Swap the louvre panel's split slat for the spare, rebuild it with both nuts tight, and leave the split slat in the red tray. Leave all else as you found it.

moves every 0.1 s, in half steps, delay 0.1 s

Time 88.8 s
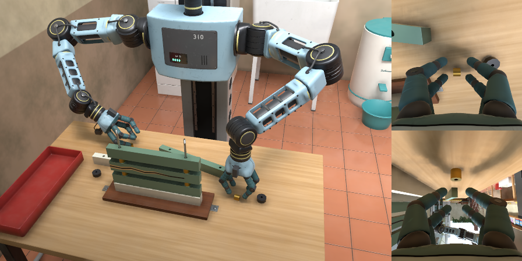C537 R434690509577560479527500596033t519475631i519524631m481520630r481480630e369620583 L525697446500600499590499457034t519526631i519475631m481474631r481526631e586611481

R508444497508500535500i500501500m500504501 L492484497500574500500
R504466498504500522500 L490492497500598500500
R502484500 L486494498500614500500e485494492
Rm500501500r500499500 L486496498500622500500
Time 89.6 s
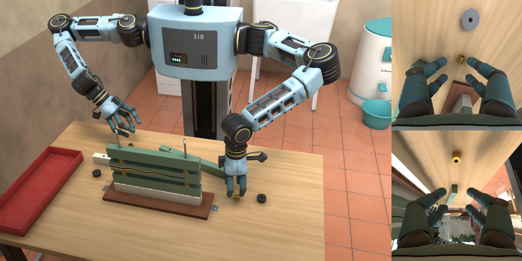C537 R435681509564575482526501596035t519474631i519526631m481526631r481474631e369617585 L521694445500600500496500400035t519526631i519475631m481474631r481526631e583610479

L488500497500558500500
L492500499498532500500
L496500500498514500500
hold
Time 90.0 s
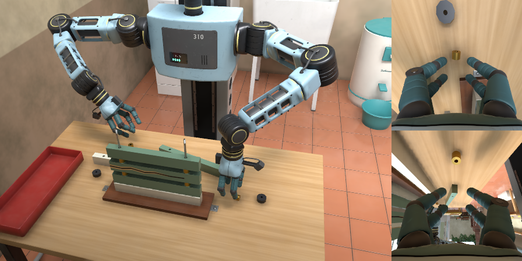C537 R435681509564575482526501596035t519474631i519526631m481526631r481474631e369617585 L519694444500600500464500407035t519526631i519475631m481474631r481526631e581611478

hold
L502498502500500500500
hold
L502502502
L502516502500502500500
L502532504500504500500
L502538504500506500500
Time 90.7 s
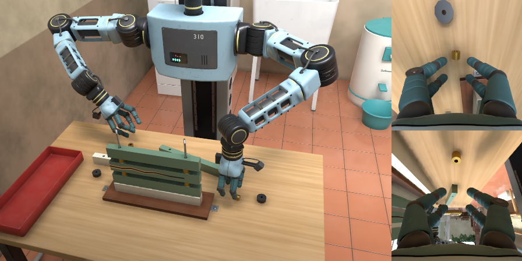C537 R435681509564575482526501596035t519474631i519526631m481526631r481474631e369617585 L519695444500600500462500407035t519526631i519475631m481474631r481526631e581612478

L502536504e487508493
L503524506500504500500e494504497
L502510504
hold
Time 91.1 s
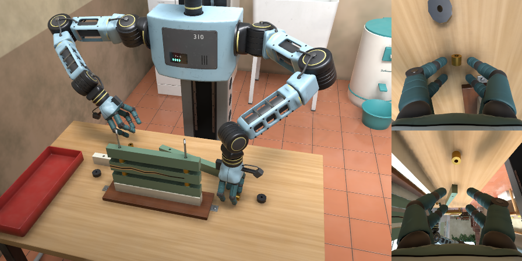C537 R435681509564575482526501596035t519474631i519526631m481526631r481474631e369617585 L519701445500600500460500408035t519526631i519475631m481474631r481526631e580613477

hold
hold
L500500502t500488500i500512500m500511500r500489500
L500502500500498502500
Lt500488500i500512500m500511500r500489500
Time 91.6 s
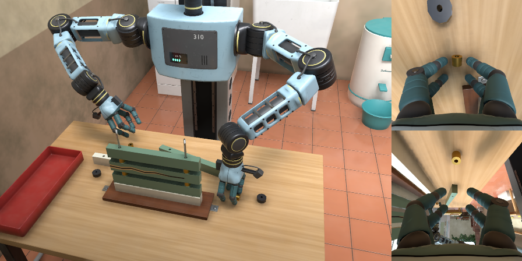C537 R435681509564575482526501596035t519474631i519526631m481526631r481474631e369617585 L519701445500600500459500409026t519521631i519479631m481478631r481522631e580613477

Li500506500m500505500r500495500
Lt500500499i500500499m500504500r500496500
Lt500497499i500506498m500503499r500497499
Lt500493497i500511495m500507497r500493497
Li500511496
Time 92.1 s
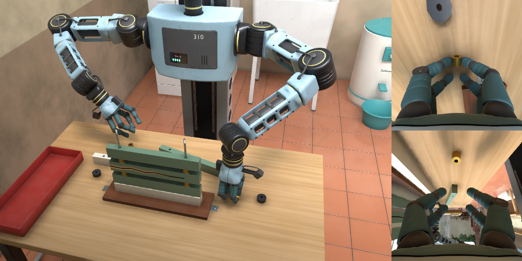C537 R435681509564575482526501596035t519474631i519526631m481526631r481474631e369617585 L519701444499600500460500408014t519515631i519484631m481487631r481513631e580613477

hold
hold
R505482489 L502484502502500502500m500501500r500499500
R509462473502500502500 L502468502503500506500
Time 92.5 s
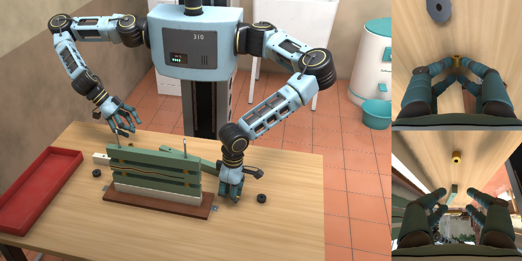C537 R435681509564575482526501596035t519474631i519526631m481526631r481474631e369618585 L519701445499600500460500408013t519514631i519485631m481492628r481508628e580613478

R519432450503500510500 L504458500510496521500
R527412429506500517500e490504409 L506460497519494542500e528502517
R537396412507500529500e495494364 L510464495527490565500e573526544
R543392399510502539500 L513468489531488583500e574544552
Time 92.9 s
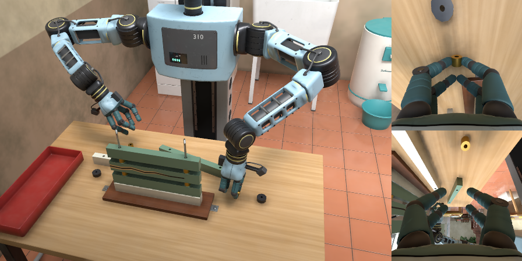C537 R438670500560579484526500596035t519474631i519526631m481526631r481474631e367618571 L519695445485599508462501407013t519514631i519485631m481492628r481508628e588613482

R549398390511502547500 L522480484532484595500e568562555
R554406384514502551500 L528494477533484599500e540566540
R559420379514502553500 L528516483526484588500
R567436374514500553500 L523532493517488569500
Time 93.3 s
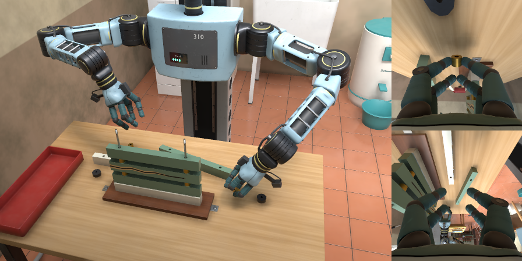C537 R444655483539591490527499596035t519474631i519526631m481526631r481474631e372614546 L520691443441578521468502405013t519514631i519485631m481492628r481508628e596621488

R572460368511500549500 L516538502508492541500
R574480367509500543500 L509532507504496520500
R567502378506500534500 L503520506
R557516397503500524500
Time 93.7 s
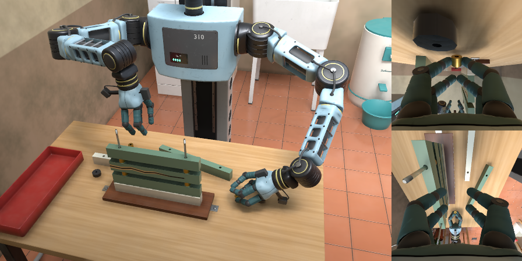C537 R457646458508600499527499596035t519474631i519526631m481526631r481474631e404602512 L523697442419554523473500404013t519514631i519485631m481492628r481508628e596630490

R537536430
R520554460498500504500
R504562483
R499562494
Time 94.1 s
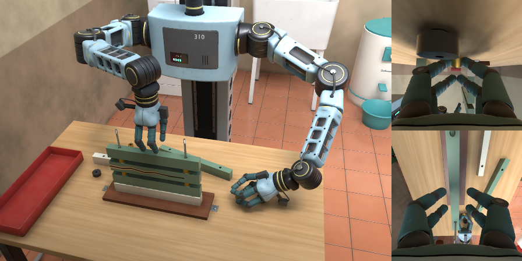C537 R464651446500600501527499596035t519474631i519526631m481526631r481474631e416603506 L523698442419554522474500404013t519514631i519485631m481492628r481508628e596630490

R498542500
hold
hold
hold
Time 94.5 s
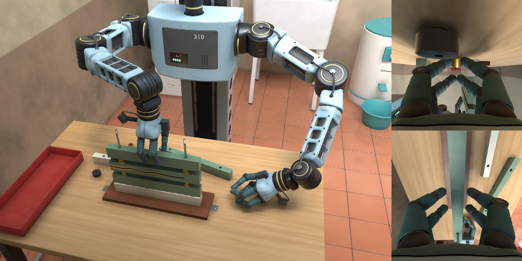C537 R464659445500600500527500596035t519474631i519526631m481526631r481474631e416607506 L523698442419554522474500404013t519514631i519485631m481492628r481508628e596630490

hold
hold
hold
R496500504
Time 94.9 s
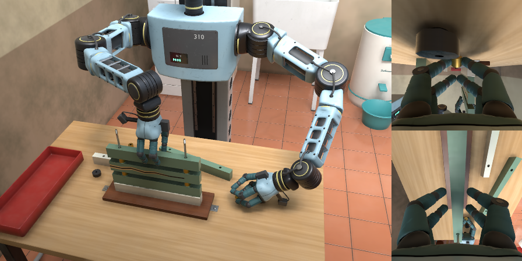C537 R464659445500600500527500596035t519474631i519526631m481526631r481474631e416607506 L523698442419554522474500404013t519514631i519485631m481492628r481508628e596630490

hold
hold
hold
hold
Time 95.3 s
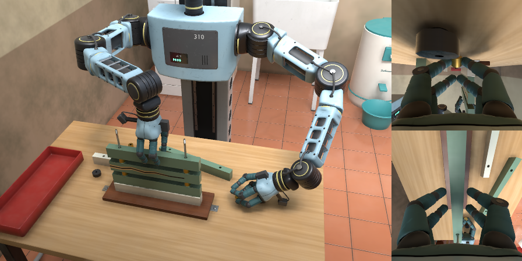C537 R463659445500600500527500596035t519474631i519526631m481526631r481474631e416607506 L523698442419554522474500404013t519514631i519485631m481492628r481508628e596630490

L496500502500500502500t500497499i500505499
Lt500501500i500501500
L498498502t500502500i500498500m500498500r500502500
L498494502500500498500t500504500i500496500m500495500r500505500
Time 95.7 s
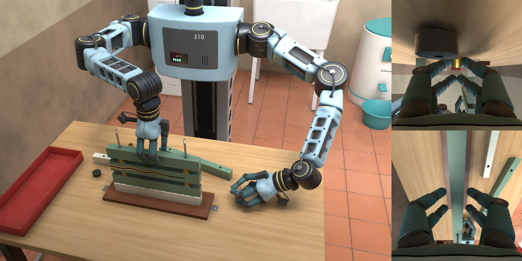C537 R463659445500600500527500596035t519474631i519526631m481526631r481474631e416607506 L523698442418553522474500404015t519515631i519484632m481492628r481508628e596630490

L498480502t500510499i500489499m500487501r500513501
L498458502t500511500i500489499m500486502r500515502
L494426497497500494500t500508500i500493500m500488502r500513502
L487398491497500488500m500492502
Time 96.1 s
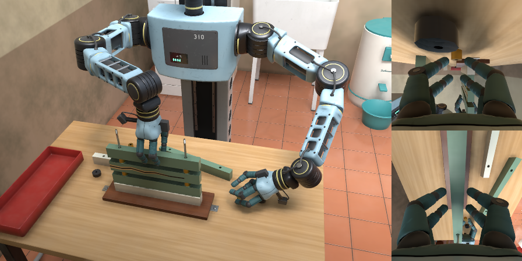C537 R463659445500600500527500596035t519474631i519526631m481526631r481474631e416607506 L523695442419554522474500404030t519523631i519477631m481483629r481517629e597629491

L474378479494500479500m500495501r500505501
L465370470493500469500
L458374462490500467500e472442467
L458386462491500471500e462446464
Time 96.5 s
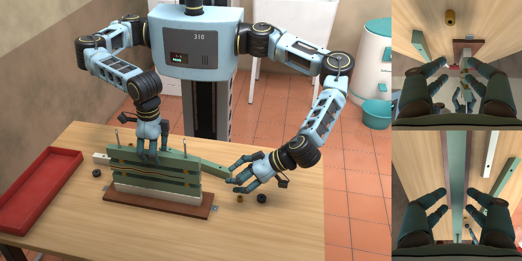C537 R463659445500600500527500596035t519474631i519526631m481526631r481474631e416607506 L520676438425563520474500403037t519527631i519474631m481475631r481525631e598621491

L465410470494500481500e462458466
L474434479e469470475
L485462490e480486484
hold
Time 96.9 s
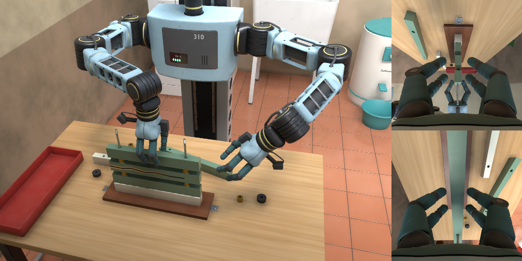C537 R463659445500600500527500596035t519474631i519526631m481526631r481474631e416607506 L514660432435574518474500404037t519527631i519474631m481474631r481526631e593613486

hold
L498498502
hold
Rt500505500i500494500m500494500r500506500
R498500504t500511500i500488500m500488500r500512500
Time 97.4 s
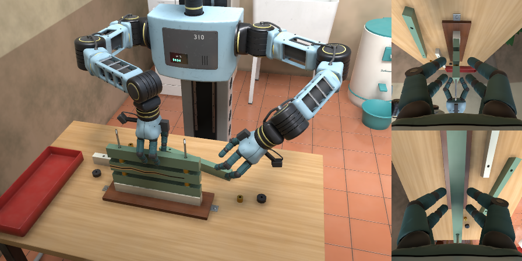C537 R463659445500600500527500596035t519474631i519526631m481526631r481474631e416607506 L513658432435574518474500404037t519527631i519474631m481474631r481526631e592612485

R500502504500500502500t500509500i500491500m500491500r500509500
Rt500505499i500491498m500491498r500509498
Rt500511495i500482492m500482492r500518492
Rt500518491i500472485m500472485r500528485
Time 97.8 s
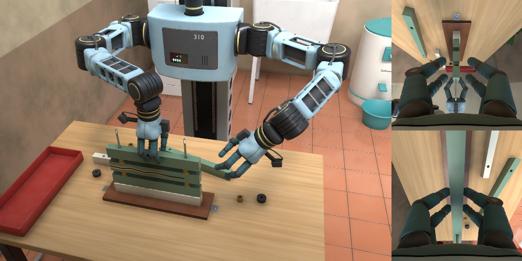C537 R463659445499600500527500596019t519482631i519517631m481517631r481483631e416607506 L513658432435574518474500404037t519527631i519474631m481474631r481526631e592612485

Rt500519492i500471485m500471485r500529485
R498498504t500517492r500528485
hold
hold
R498476504
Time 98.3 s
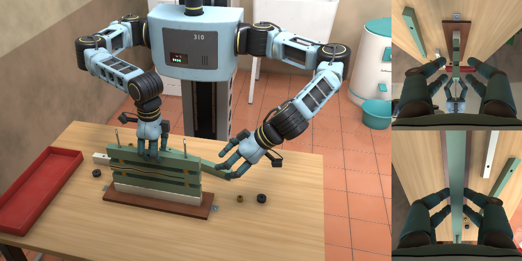C537 R463659446499600500527500596016t519484629i519516630m481516630r481484630e416607506 L513658432435574518474500404037t519527631i519474631m481474631r481526631e592612485

R498452502
R500422502
R500402502498500500500
R500390504
